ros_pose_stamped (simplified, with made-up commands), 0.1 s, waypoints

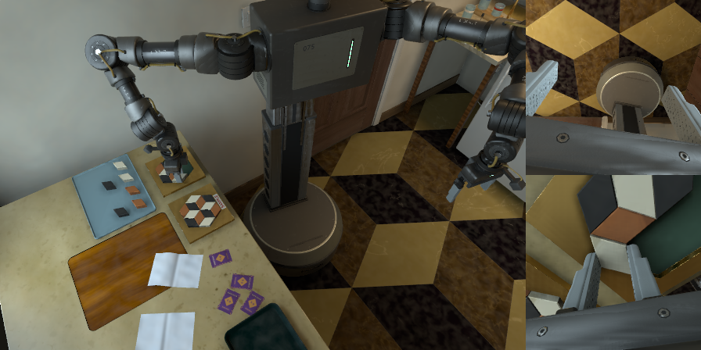R 70 -511 32, 0 0 -100, -95 31 0, 29. L 571 272 206, 0 0 -100, 0 -100 0, 110. Base. Camera 947 -482 1108, -57 19 -80, 34 94 -2
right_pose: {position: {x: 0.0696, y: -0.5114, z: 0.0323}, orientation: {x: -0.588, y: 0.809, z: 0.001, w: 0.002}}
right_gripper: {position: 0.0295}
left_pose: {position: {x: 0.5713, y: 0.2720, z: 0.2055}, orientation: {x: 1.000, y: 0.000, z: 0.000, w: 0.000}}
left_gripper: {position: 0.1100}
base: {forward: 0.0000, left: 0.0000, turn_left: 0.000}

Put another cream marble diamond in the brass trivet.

right_pose: {position: {x: 0.0703, y: -0.5120, z: 0.0307}, orientation: {x: -0.588, y: 0.809, z: 0.001, w: 0.002}}
right_gripper: {position: 0.0185}
left_pose: {position: {x: 0.5714, y: 0.2724, z: 0.2050}, orientation: {x: 1.000, y: 0.000, z: 0.000, w: 0.000}}
base: {forward: 0.0005, left: 0.0000, turn_left: 0.001}
